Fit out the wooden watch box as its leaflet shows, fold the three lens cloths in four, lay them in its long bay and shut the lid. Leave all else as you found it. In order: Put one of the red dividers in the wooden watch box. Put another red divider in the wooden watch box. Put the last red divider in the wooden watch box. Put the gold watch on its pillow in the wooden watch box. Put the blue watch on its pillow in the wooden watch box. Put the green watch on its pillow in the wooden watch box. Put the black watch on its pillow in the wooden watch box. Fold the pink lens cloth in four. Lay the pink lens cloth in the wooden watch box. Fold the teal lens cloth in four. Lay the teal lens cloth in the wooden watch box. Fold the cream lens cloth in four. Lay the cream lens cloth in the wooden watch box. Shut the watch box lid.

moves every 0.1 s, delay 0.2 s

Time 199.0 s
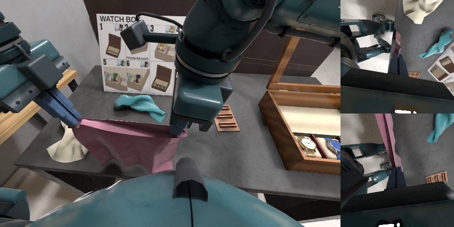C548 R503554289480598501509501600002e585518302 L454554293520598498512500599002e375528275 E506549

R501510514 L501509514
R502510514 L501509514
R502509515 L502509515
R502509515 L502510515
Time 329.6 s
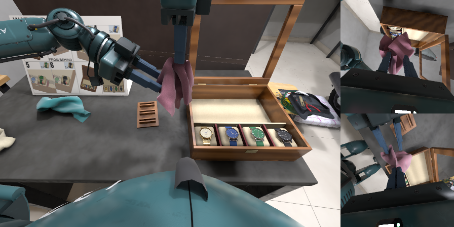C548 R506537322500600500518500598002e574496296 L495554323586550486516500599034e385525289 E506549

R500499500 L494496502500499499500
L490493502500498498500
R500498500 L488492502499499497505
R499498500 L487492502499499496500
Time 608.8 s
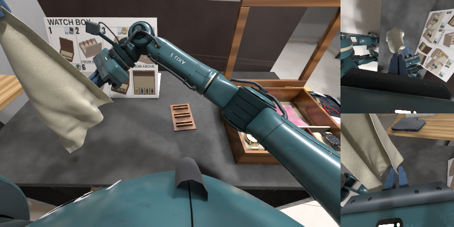C548 R441561321423546455450500587005e542556304 L441513308491599507503494600002e396475250 E506549

hold
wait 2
R501500500 L500500500500504500500
R503499500500501499500 L500501500500508500500
R505499501501502499500 L499502501500512500500
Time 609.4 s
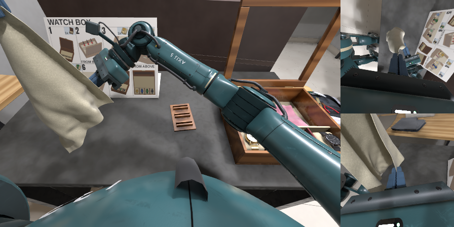C548 R441561321423546455450500587002e542556304 L441513308491599507504494600002e396475250 E506549

R506499501501502499500 L499502501500514500500
R506500501501502498500 L499502501500515500500
R505500500500502498500 L498501500500516500500
R505499500501503499500 L498501500500517501500
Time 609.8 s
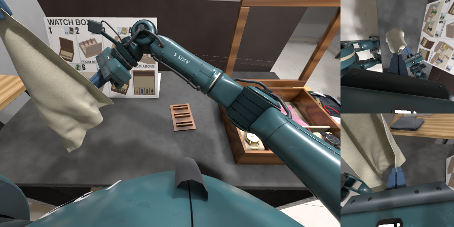C548 R443560322423547458452500588002e545556304 L441514308492599508522494597002e394477251 E506549

R505499501501503499500 L499502501500516501500
R506500501501502498500 L499502501499516500500
R506500501501502498500 L499502501499516500500e493508507
R506499500501502498500 L499502501500516500500
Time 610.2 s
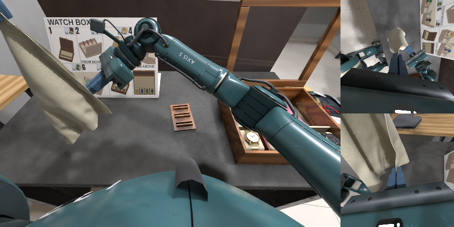C548 R446560322422550461456500590002e548556305 L440514308494599509545494589002e392480252 E506549

R506499501500503498500 L499502501500516500500
R506499501501503498500 L499502501500516500500
R506499501501502499500 L499502501500516501500
R506499500501502499500 L499502500500516501500
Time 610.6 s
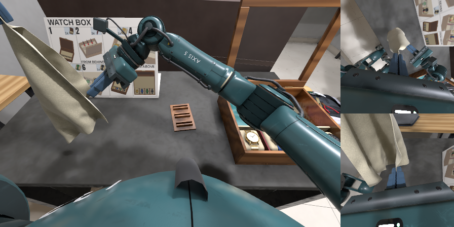C548 R448560322422552465459501591002e551556305 L440515309496599510565495576002e389483254 E506549

R506499500501503498500 L498502500500516500500
R506498500501503497500 L498502501500516500500
R507498500501502497500 L498502501500516500500
R508498499501502497500 L499503501500516500500
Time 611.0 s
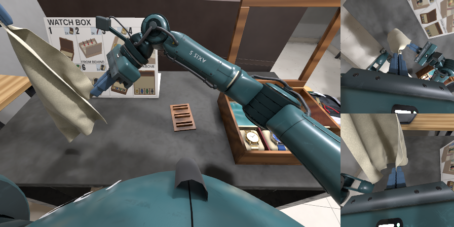C548 R451559322423555468462500593002e555555306 L439516309498599510581496558002e387485255 E506549

R509498498501503497500 L498503500500516500500e494509505
R509497499501503497500 L498503500500516500500
R508497499500503497500 L498503501500516500500
R508497499501503497500 L499503501501517500500
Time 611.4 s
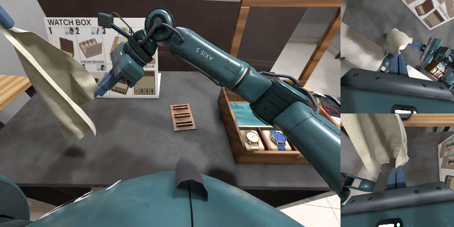C548 R455558322424559473466500594002e559553306 L438518309501599510594496534002e384489257 E506549

R509497499501503497500 L499503501501516500500
R508497498501502497500 L498503501500516500500
R508497499501502497500 L498502500500516501500
R509497499501503497500 L498502500500516500500
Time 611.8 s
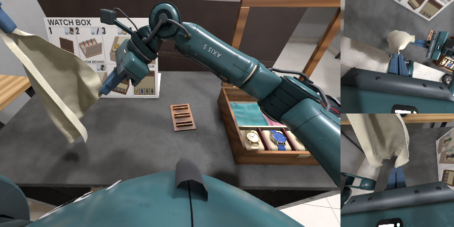C548 R458557321426562476470501595002e562551307 L438519309503599510599496514002e383491258 E506549

R509497498501503497500 L498503500500516500500
R508497498501503497500 L498503501500516500500
R508497499501502497500 L498503501501516500500e497508505
R509497499501502496500 L498503501501516500500
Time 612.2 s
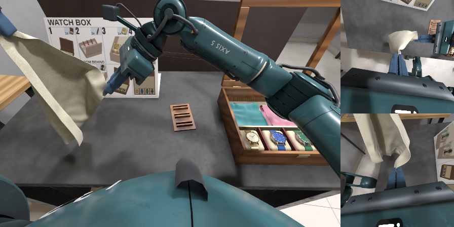C548 R462556320427566480474500596002e565549307 L437520309505599509599496490002e382494259 E506549

R509497498501503496500 L498504500500516500500
R508496498501503496500 L499504500500516500500
R507495498501503495500 L498505500501516500500
R507495498500503494500 L498505501501516500500
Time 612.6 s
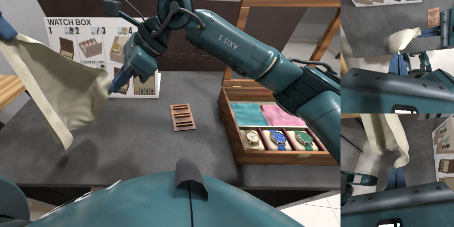C548 R465554320430570484477500597002e568546307 L436521310507599508594496466002e380497260 E506549

R507494497501503494500 L498505501501516499500
R507494497501503495500 L498506501501516499500
R507494497501502495500 L497506501501516499500
R507494497501502494500 L497505501501516500500
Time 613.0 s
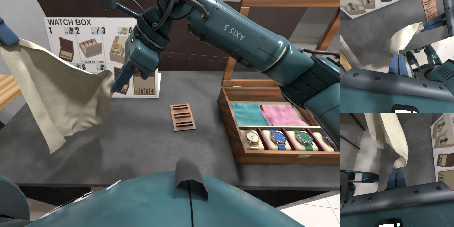C548 R468552319436576487481501598002e569541307 L435523310510599508583496445002e379500260 E506549

R508494497501503494500 L498505501501516500500
R507494497501503494500 L498506500501516499500
R507494497501503494500 L498506500501516499500
R507494497500503494500 L497506501501516499500e497509503
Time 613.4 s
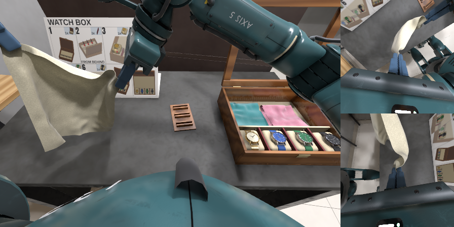C548 R472550317442581491485501599002e570536308 L434526310512599506568496426002e377503261 E506549

R508494497500503494500 L497506501501516500500e497509503
R507494497501503494500 L497506501501516499500
R507493496501503493500 L498507500501516499500
R506492495501503491500 L497508500501516499500
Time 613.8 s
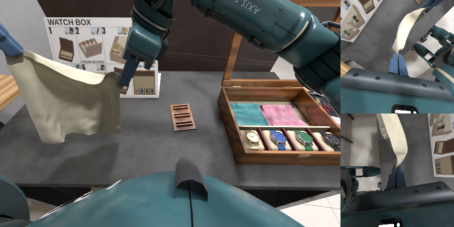C548 R475547316449586494490501599002e570531307 L433528311514599504548497412002e376506261 E506549

R506491496501503490500 L497509501502516499500
R506490495501503488500 L496510501502516498500
R505490494500503488500 L497510501501515498500
R503493497500503493500 L498507500501509499500
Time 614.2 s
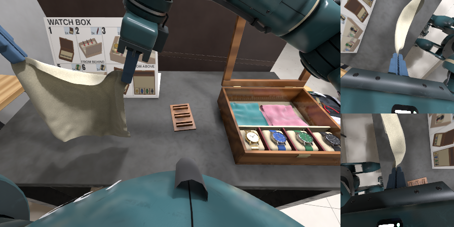C548 R477543314460592497494500600002e568523307 L432532311517598503526498403002e374510261 E506549

R501498499
R501500500
hold
hold
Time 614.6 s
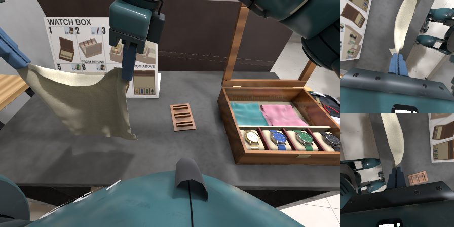C548 R479541313469595498497501600002e564518306 L431534311519598502515499401002e373512261 E506549

R502496498500501496500 L499504501500506499500
R504493496500502492500 L498507501501510499500
R503493496501502492500 L497507500501510499500
R502495498501502494500 L498505500501507499500
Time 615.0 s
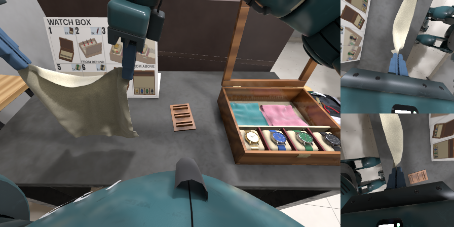C548 R479540312472596499498501600002e563517306 L431535311520598501509499400002e373513261 E506549

R502497499 L499503500500504499500
hold
hold
hold
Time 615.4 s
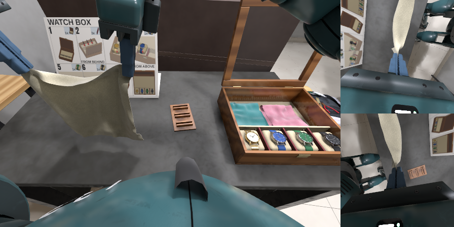C548 R480538312479598500500500600002e561512305 L430537311521598500500500400002e373515260 E506549

hold
hold
hold
hold
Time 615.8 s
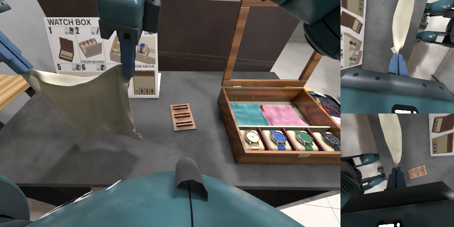C548 R480538312479598500500500600002e561512305 L430537311521598500500500400002e372515260 E506549

hold
hold
hold
R501502500 L499501500
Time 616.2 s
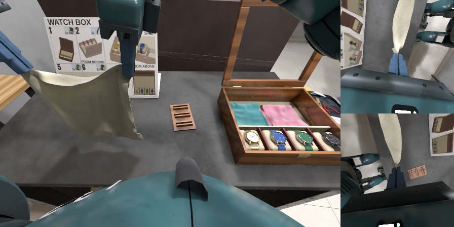C548 R480538312479598500500500600002e561512305 L430537311521598500501500400002e372515260 E506549

R502503499 L498501500
R503504499 L498501500
R503503499 L498501500
R503503500 L497501500
R502503500 L497501500
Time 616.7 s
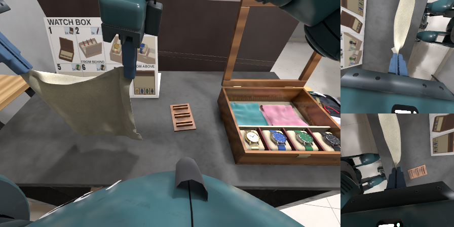C548 R481539311479598500500500600002e562513305 L430538311521598500500500400002e372515260 E506549

hold
hold
hold
hold
